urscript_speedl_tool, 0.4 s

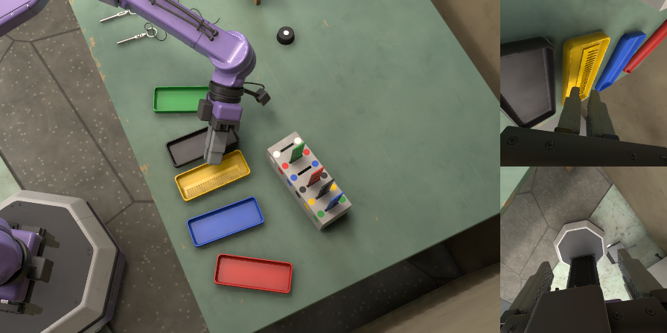R -323 883 123, 0 100 0, -14 0 -99, 94. L -63 1050 387, -20 64 -74, 32 -67 -67, 14. Camera 1098, 1 94 33, 100 -1 0

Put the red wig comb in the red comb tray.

speedl(in_tool([0.000, 0.000, 0.000, 0.00, 0.00, 0.00]), a=5) # right
rq_move(0) # right
speedl(in_tool([-0.001, 0.026, -0.034, -0.37, 0.24, -0.46]), a=5) # left
rq_move(203) # left
